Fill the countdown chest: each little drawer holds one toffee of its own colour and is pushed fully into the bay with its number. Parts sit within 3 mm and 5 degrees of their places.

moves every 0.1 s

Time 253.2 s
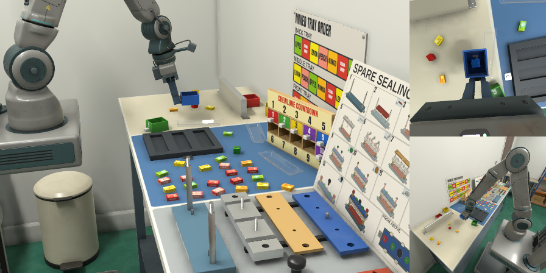C521 R476627647521598503513500401013e419499618

R519494470500496500500
R517496471500496500500
R517497471500496500500
R518498471500496500500
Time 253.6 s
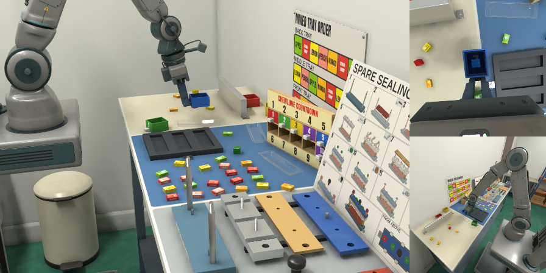C521 R484625633520598504520500402013e422498610

R518499472500496499500
R517499472500496499500
R517499472500497500500
R518499471500497500500
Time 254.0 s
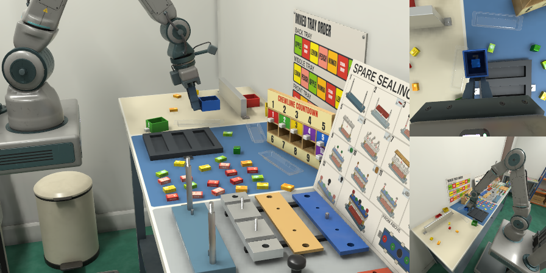C521 R492625622520598505525500403013e426499602

R518499470500496500500
R518498470500496500500
R518499470500496500500
R519499470500496499500
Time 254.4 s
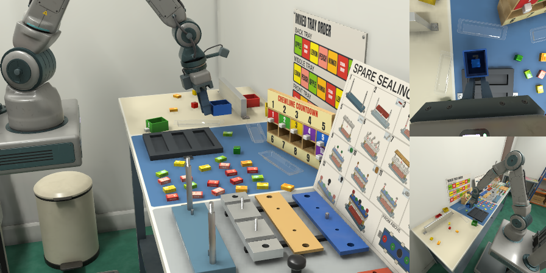C521 R500624610520598507530500405013e430501594

R519499470500496499500
R519499470500496500500
R519499469500496500500
R519499469500496500500
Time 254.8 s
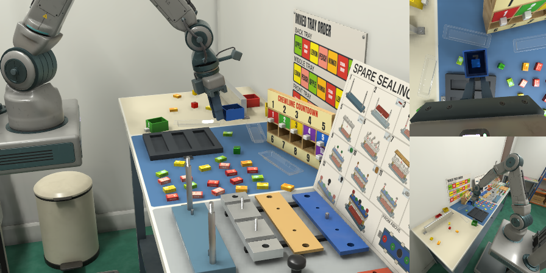C521 R508624597520598508536501407013e434505586

R518498469500496500500
R518498470500496499500
R518499471500496499500
R518499471500496500500
